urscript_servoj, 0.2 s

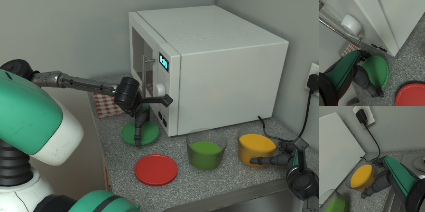R joints 96 101 -79 103 136 -26 27, 581 -424 47, 45 79 -42, 87 -49 1, 96, tips 15 -12 123, 21 106 124, 4 106 125, -13 107 122, -28 104 102. L joints 128 13 -90 98 74 -100 100, 527 -48 35, 1 0 -100, -95 -32 -1, 96, tips 16 22 117, 21 -110 122, 4 -111 123, -13 -107 121, -28 -103 103. Torso joints 118. Camera -150 -443 603, 77 38 -52, 45 -89 1
servoj([1.6682, 1.7624, -1.3715, 1.7939, 2.3691, -0.4537, 0.4744]) # right
rq_move(0) # right
set_thumb([0.015, -0.012, 0.123]) # right
set_index([0.021, 0.106, 0.124]) # right
set_middle([0.004, 0.106, 0.125]) # right
set_ring([-0.013, 0.107, 0.122]) # right
set_little([-0.028, 0.104, 0.102]) # right
servoj([2.2405, 0.2244, -1.5761, 1.7141, 1.2889, -1.7377, 1.7522]) # left
rq_move(0) # left
set_thumb([0.016, 0.022, 0.117]) # left
set_index([0.021, -0.110, 0.122]) # left
set_middle([0.004, -0.111, 0.123]) # left
set_ring([-0.013, -0.107, 0.121]) # left
set_little([-0.028, -0.103, 0.103]) # left
set_torso([0.118])

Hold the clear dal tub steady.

servoj([1.6362, 1.7327, -1.3501, 1.8150, 2.2964, -0.4113, 0.5512]) # right
set_thumb([0.015, -0.011, 0.124]) # right
set_index([0.021, 0.105, 0.125]) # right
set_middle([0.004, 0.105, 0.125]) # right
set_ring([-0.013, 0.105, 0.122]) # right
set_little([-0.028, 0.103, 0.103]) # right
servoj([2.2533, 0.3498, -1.4995, 1.9158, 1.3231, -1.7019, 1.8200]) # left
set_thumb([0.015, 0.020, 0.118]) # left
set_index([0.021, -0.106, 0.123]) # left
set_middle([0.004, -0.110, 0.123]) # left
set_ring([-0.012, -0.105, 0.121]) # left
set_torso([0.119])
